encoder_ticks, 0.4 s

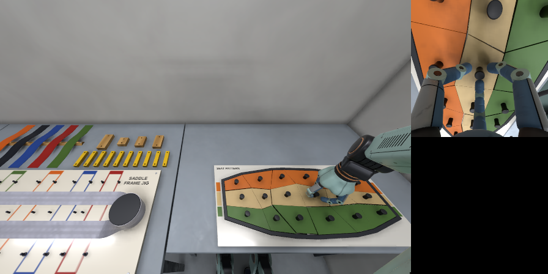R joints 37 2 125 9 43 159, 276 -217 36, 0 -2 -100, -93 37 0, 31, tips 0 -24 147, 20 12 147, -20 12 146. Torso joints 131. Base. Head 0 46. Camera 68 210 562, 69 0 -72, 0 -100 0
2472,2075,3473,2154,2535,3852,31,0,-24,147,20,12,147,-20,12,146,131,0,0,2048,2048,2571

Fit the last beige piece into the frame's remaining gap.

2476,2019,3398,2137,2665,3874,58,0,-41,147,36,21,147,-36,21,146,131,0,0,2048,2048,2571
